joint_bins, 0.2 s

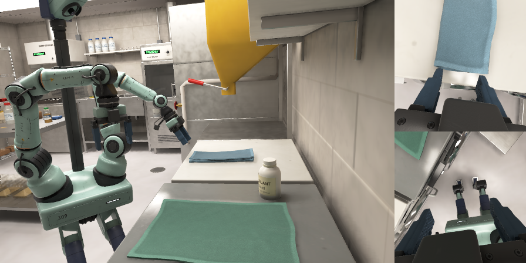R joints -47 22 1 75 -21 91 48, 293 49 1065, 0 0 -100, 0 -100 0, 94. L joints 45 -39 -22 139 3 28 -31, 52 471 945, 37 35 -86, 69 -73 0, 56. Torso joints 246. Camera 1209 -227 1294, -81 54 -22, 56 82 -7

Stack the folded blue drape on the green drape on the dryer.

128 129 128 127 128 128 128 255 121 144 125 129 131 111 129 153 128
